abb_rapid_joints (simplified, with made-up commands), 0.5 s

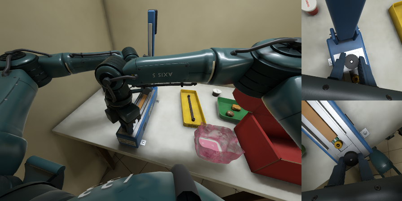R joints 107 -13 -92 89 -73 84 -52, 298 157 94, 0 1 -100, -47 -88 0, 26. L joints 101 43 -98 98 84 -64 30, 566 151 96, 42 -21 -88, -46 -89 -1, 26. Torso joints 245. Base. Head 14 40. Camera 111 21 403, 74 19 -64, 25 -97 0
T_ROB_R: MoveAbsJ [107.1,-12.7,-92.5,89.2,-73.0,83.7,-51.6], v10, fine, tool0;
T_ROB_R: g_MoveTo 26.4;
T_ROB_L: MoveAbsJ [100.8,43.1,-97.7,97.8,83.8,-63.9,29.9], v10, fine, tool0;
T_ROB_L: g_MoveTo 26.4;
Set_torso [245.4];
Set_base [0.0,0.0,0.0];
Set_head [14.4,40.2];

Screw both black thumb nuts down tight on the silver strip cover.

T_ROB_R: MoveAbsJ [108.8,-12.8,-93.7,88.9,-71.3,82.2,-30.8], v20, fine, tool0;
T_ROB_R: g_MoveTo 16.6;
T_ROB_L: MoveAbsJ [96.9,44.5,-92.9,91.8,96.0,-63.8,-2.0], v50, fine, tool0;
T_ROB_L: g_MoveTo 16.6;
Set_base [0.0,-0.1,0.0];
Set_head [14.4,40.0];
